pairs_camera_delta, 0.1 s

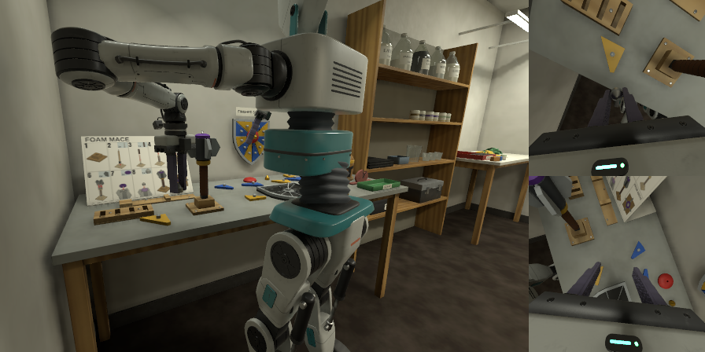R -73 -164 1139, -41 90 16, -8 -21 97, 75. L -274 37 779, -3 98 21, 39 -18 90, 27. Base. Camera 1100, 3 -98 -21

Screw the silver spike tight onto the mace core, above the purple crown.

R: position x=+0 y=+0 z=+0 | L: position x=+13 y=-51 z=-9 rotation rx=-0.2 ry=-8.7 rz=-2.4 grip=-8
